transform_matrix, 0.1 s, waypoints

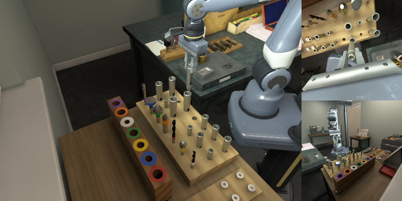R 366 41 1057, 1 1 -100, 58 -81 0, 24. Base. Camera 387 722 1506, 15 -73 -67, -99 -15 -6
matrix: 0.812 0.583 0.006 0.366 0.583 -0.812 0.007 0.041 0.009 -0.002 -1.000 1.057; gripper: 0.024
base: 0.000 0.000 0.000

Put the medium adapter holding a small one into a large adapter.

matrix: 0.812 0.583 0.005 0.397 0.583 -0.812 0.000 0.000 0.004 0.003 -1.000 1.059; gripper: 0.013
